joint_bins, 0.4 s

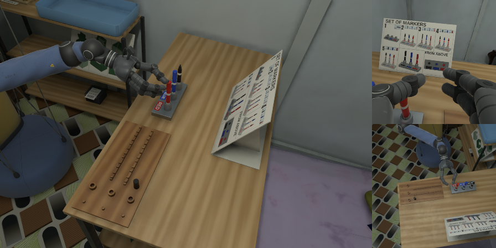R joints 16 9 -41 99 35 -41 94, 903 0 212, 94 4 -33, 5 -100 2, 30, tips 0 -27 177, 15 25 179, -15 26 178. Torso joints 877. Base. Camera 1149 -723 886, -12 64 -76, 96 28 8

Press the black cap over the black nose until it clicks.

121 137 138 125 141 134 133 50 128 128 128 128 128 128 128 128 128 128 128 128 128
